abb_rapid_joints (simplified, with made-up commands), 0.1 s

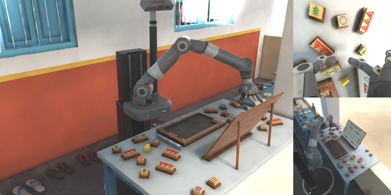R joints -50 35 -3 79 -28 67 38, 545 473 959, 24 1 -97, 97 -8 23, 32, tips 0 -29 158, 30 124 157, 0 27 160, -30 124 158. Torso joints 668. Base. Camera 1534 -842 1652, -80 47 -36, 51 86 -2
MoveAbsJ [-50.1,34.9,-3.0,78.8,-27.6,66.7,38.4], v10, fine, tool0;
g_MoveTo 32.5;
Set_thumb [0.0,-28.9,158.0];
Set_index [30.3,124.4,156.9];
Set_middle [0.0,26.9,160.5];
Set_ring [-30.3,123.5,158.0];
Set_torso [668.5];
Set_base [0.0,0.0,0.0];

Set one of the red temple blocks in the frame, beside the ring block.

MoveAbsJ [-49.3,41.4,-2.8,67.9,-25.7,67.7,40.3], v500, fine, tool0;
g_MoveTo 32.4;
Set_thumb [0.0,-29.3,158.0];
Set_index [30.3,124.3,157.0];
Set_middle [0.0,26.7,160.4];
Set_ring [-30.3,124.8,156.9];
